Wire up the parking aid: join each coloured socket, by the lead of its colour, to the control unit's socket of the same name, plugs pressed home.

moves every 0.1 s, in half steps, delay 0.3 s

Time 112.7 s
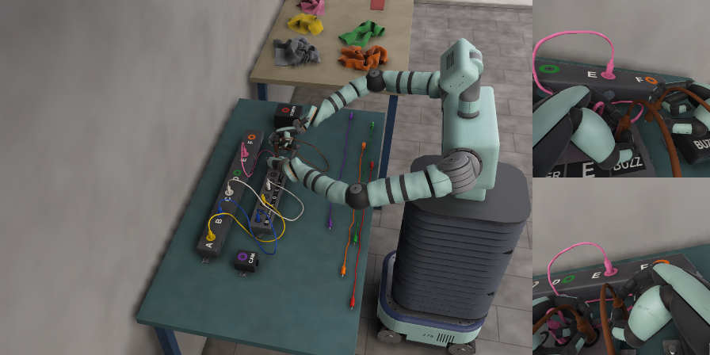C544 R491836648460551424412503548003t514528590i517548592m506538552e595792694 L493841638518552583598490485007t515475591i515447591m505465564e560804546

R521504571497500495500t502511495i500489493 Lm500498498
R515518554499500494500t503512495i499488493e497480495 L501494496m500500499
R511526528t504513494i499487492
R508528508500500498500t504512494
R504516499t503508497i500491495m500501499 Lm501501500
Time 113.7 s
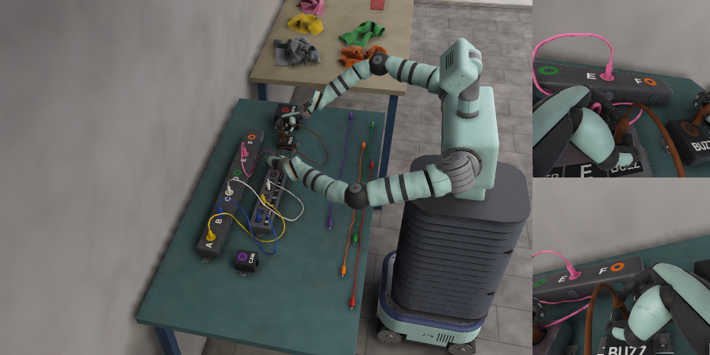C544 R498836670463550421412510547003t513527591i516548593m506538552e599778702 L493840638518552583598490485013t514478590i514443592m505462562e560803546

R505500497498500507500
R503502497498500509500 Lm500501500
R503504497498500507500
R503506497497500505500
R505508497
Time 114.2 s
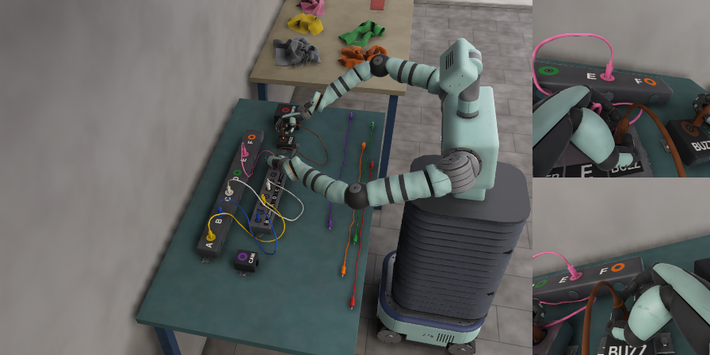C544 R498837670462548421412508547004t514527590i515548592m506538552e600781703 L493840638518552583598490485012t514478590i514444592m506463561e560803546

R503508497 Lm499500501
R504510499i502490494m500499501
R504510499t501511495i502488493
Rt501513494i503487492
R503504497t501514493i502485491
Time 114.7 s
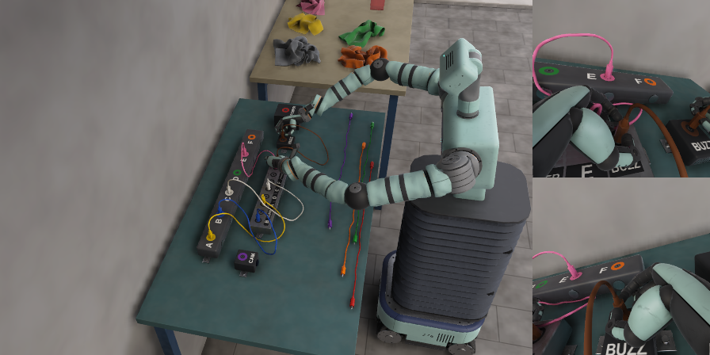C544 R498839670460545420412506547003t514527590i515548592m506538552e601786704 L493840638518552583598490485012t514478590i514444592m505464562e560803546

Rt501516492i501485490
Rt502518491i503483489
Ri503483488 Lm501499500
Rt502519490i503482487
R503506497t503520488i504480485
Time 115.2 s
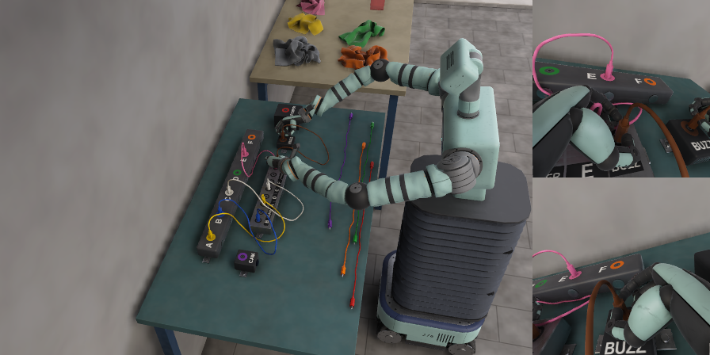C544 R498840670460545420412506547003t514528590i516548592m506537553e601786703 L493840638518552584598490485012t514478590i514444592m505464563e560803546

R503508497
R503512497
R504516499
R504520499t502520489
R504522499
R504516499 Lm499500499
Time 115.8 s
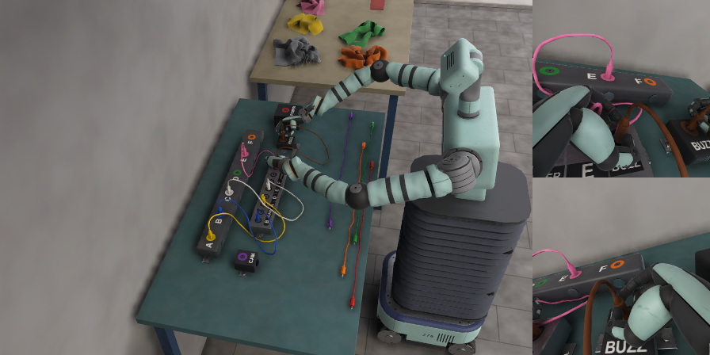C544 R498840670460545420412505547002t514528590i516548592m506537553e601787703 L493840638518552584598490485012t514478590i514444592m506463563e560803546

hold
hold
hold
R504506499t502512495i502488493 L502496500
R503498497500500500500t500501500i500498500 L504494499
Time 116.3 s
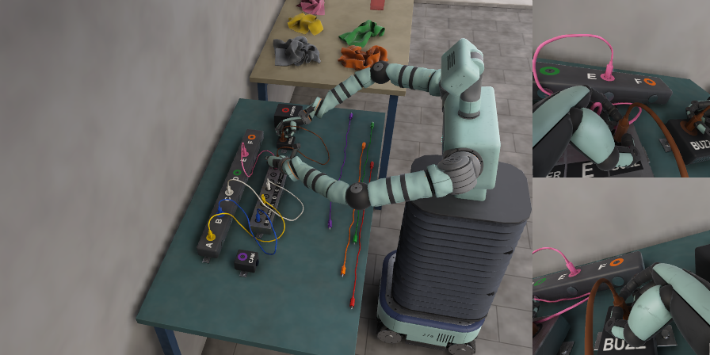C544 R498841670460545420412505547002t515528590i516548592m506537553e600788703 L494840638518552584598490485012t514478590i514444592m505463562e560804546

R503498497t500499500i500501500
R503494497t500499500 L505490497m501501500e497490497
R506478499t500499500i500502500 L504472491
R509460504t500498500i500502499 L502450483
R513450511504504499500t500494500i499508499m500499503 L501434471492502502500
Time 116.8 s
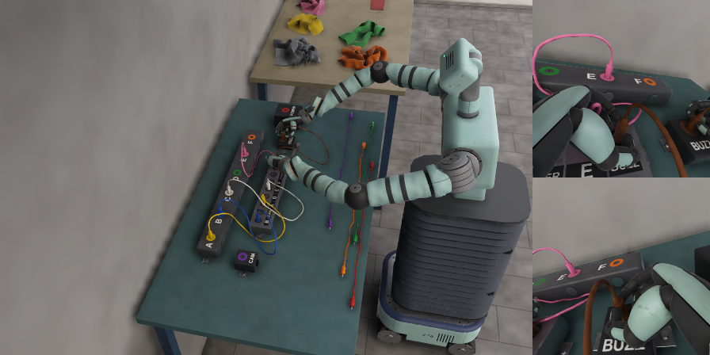C544 R498841670460545420412505547004t514526590i516549593m506537553e601788703 L493840638518552583598490485012t514478590i514444592m505463562e559803545

R516448515510506498500t500496500i499506499m500500505 L498424457484502504500
R520446522517510494500t500499501m500500505 L494418444479502505500
R521444528522514490500t500501500m500500505 L494422432477502506500m500499500
R524444531524518488500t500501500m500500504 L499434422475502506500
R527444533523518486500m500500503 L512450413475502506500e508444440
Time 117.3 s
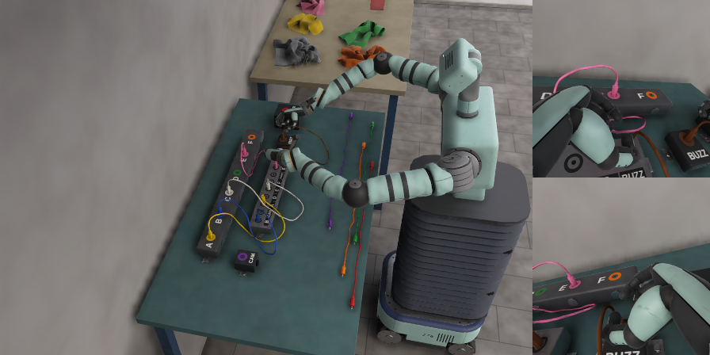C544 R500831673458549424414504550013t514521590i515556591m506537557e604781708 L492825630518559579598491485012t514478590i514444592m506464562e557792537

R531444527525516486500 L525468407475502506500
R542448519525516486500 L534484405473504507500
R555462497525514484500m500500501 L541492406473504507500
R564476474524512482500 L543496405473502507500
R566488459524512480500e502450483 L543502407472502505500
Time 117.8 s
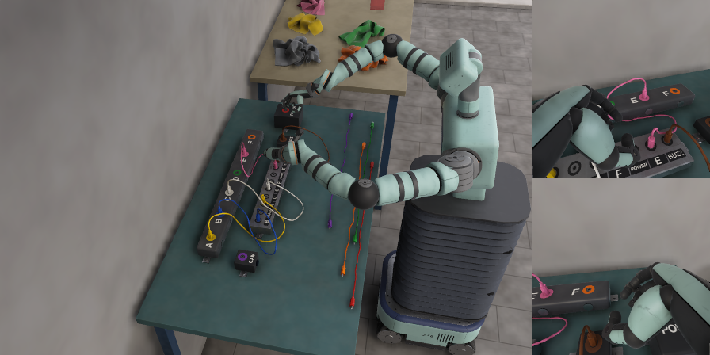C544 R506816683454570445423500564012t514523590i515557591m506537562e611765713 L494812607514577563599494486012t514478590i514444592m506463562e558775520

R565498453523510478500 L543506407474504504500
R564506449525508477500 L541510408474504504500
R565510447525506477500 L541512408473504507500e543476448
R568514448523502476500 L542514410473504507500
R568518448523500476500 L542516411472502505500
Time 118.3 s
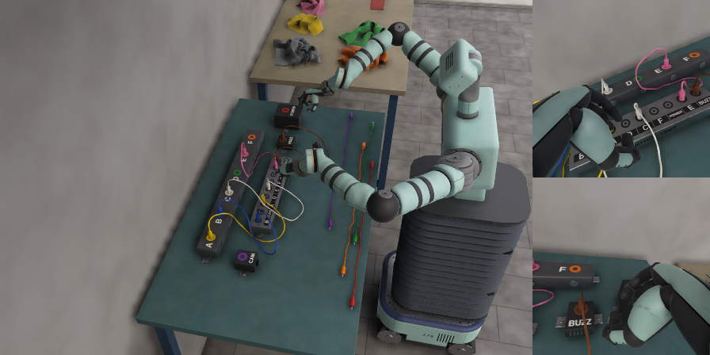C544 R523813676463587468431497573012t514523590i515557591m506537562e615752712 L505813580510590542599496485012t514478590i514444592m506463562e568768501

R566522451525498475500 L542520411472502505500
R562522452525494475500 L542518410474502504500
R562524452523492476500 L542518410474502504500
R562524452523490476500 L542518411473504507500
R561520454523488478500 L542516411473504507500
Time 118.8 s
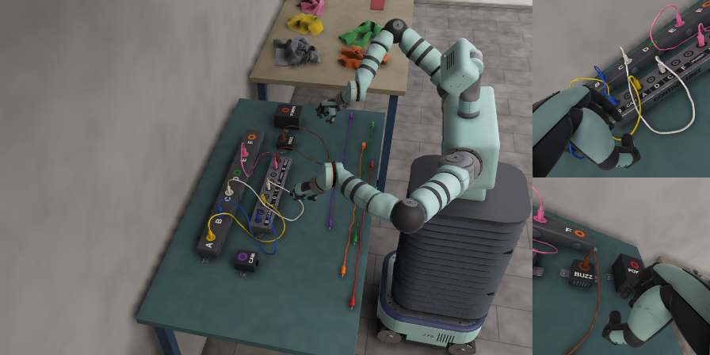C544 R542818663482598490431494572012t514523590i515557591m506537562e610743703 L516818554504598518599499483012t514478590i514444592m506463562e582762486

R559520457521486478500 L542516411472502505500
R556520460520484481500 L540516412473502507500
R555518462520482483500 L540516412475502506500
R555518462522482482500 L543518413474500504500
R554518460522482482500 L542518411473502507500
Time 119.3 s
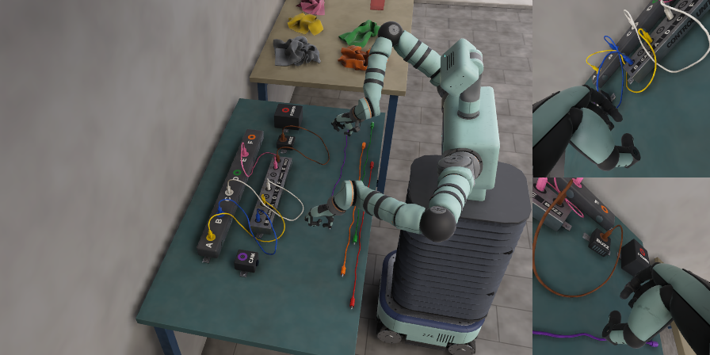C544 R559824651502599511422494563012t514523590i515557591m506537562e602738688 L527824528498600493598501481012t514478590i514444592m506463562e599759476

R553520462521480485500 L542516411473502507500
R551520465521480487500 L542516411473502507500
R549524465519480487500 L541518414475502506500e549490496
R548528468520478489500 L539522414475500506500
R540532472520480491500 L537528423477500506500
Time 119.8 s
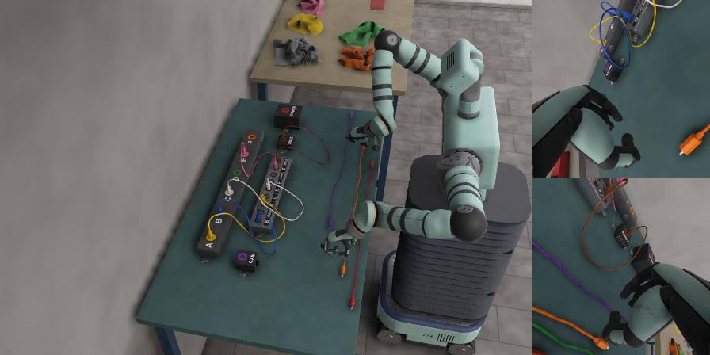C544 R573830641512593533411495546012t514523590i515557591m506537562e595737669 L537829502491595469598502479012t514478590i514444592m506463562e616754471

R534534477518482491500 L532534437479502505500
R525534484515486492500 L524540453481502505500
R516530490509490496500 L515542470484500504500
R511526495505494497500 L508534484
R510522498 L506524492
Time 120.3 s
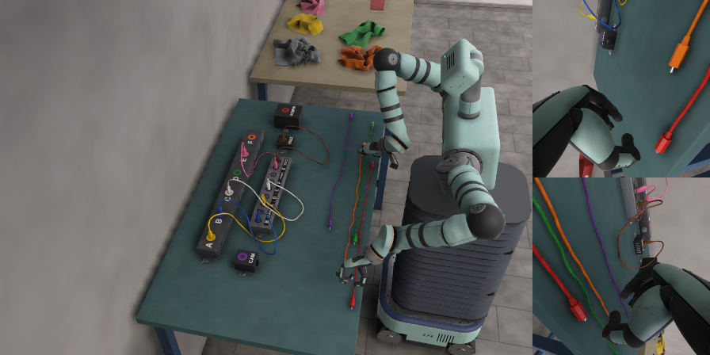C544 R584839633512584553404496528012t514523590i515557591m506537562e591742648 L547837481485585449597503477012t514478590i514444592m506463562e626752471

R508512498 L505510497
hold
hold
hold
hold
